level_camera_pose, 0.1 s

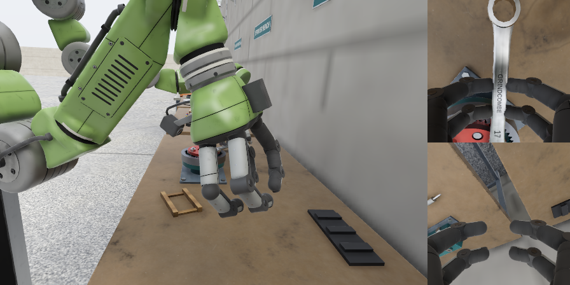R 61 148 286, 41 91 -11, 43 -8 90, 25, tips 18 -21 131, 18 21 130, -18 20 131, -18 -20 131. L 81 268 921, 0 100 -3, 71 -2 -70, 11, tips 19 14 129, 18 -13 129, -18 -14 129, -18 14 130. Base. Camera 346, 1 26 97, 100 -5 0
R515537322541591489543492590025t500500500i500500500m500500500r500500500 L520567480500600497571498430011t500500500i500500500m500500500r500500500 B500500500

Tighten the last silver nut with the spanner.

R515537321541591489543492590025i500501500 L522567478501600497560497420000t499487492i499522486m499524484r499476484
